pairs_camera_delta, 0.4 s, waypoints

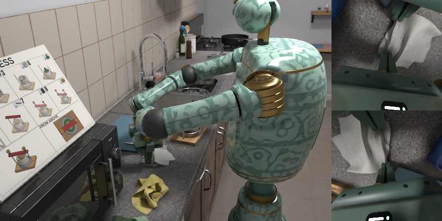R -97 170 1411, 7 95 31, -96 14 -23, 3. L -73 205 1325, -2 85 53, 96 -13 25, 2. Base. Camera 726, -4 -92 -39

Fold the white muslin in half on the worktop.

R: position x=-1 y=+1 z=+1 rotation rx=-0.4 ry=+0.0 rz=+0.0 grip=-3 | L: position x=-2 y=+0 z=+1 rotation rx=-0.4 ry=-0.1 rz=+0.1 grip=-2 | base forward=+0 left=+0 turn_left=+0.0
